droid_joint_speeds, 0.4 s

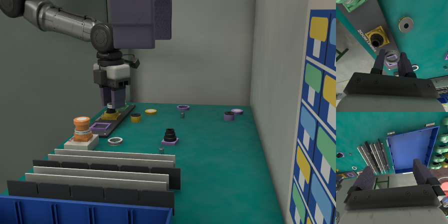R joints 28 46 -50 121 51 -98 57, 385 -229 280, 0 0 -100, 0 -100 0, 94. L joints -31 20 -13 112 10 -77 75, 178 261 66, 0 0 -100, 83 -56 0, 34. Torso joints 604. Base. Camera 467 -595 302, -15 95 -29, 99 16 -1

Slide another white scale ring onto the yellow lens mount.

[0.00, 0.00, 0.00, 0.00, 0.00, 0.00, 0.00, 0.00, -0.15, 0.13, 0.14, -0.03, 0.14, 0.18, -0.08, 0.74, 0.000, 0.000, 0.000, 0.000]
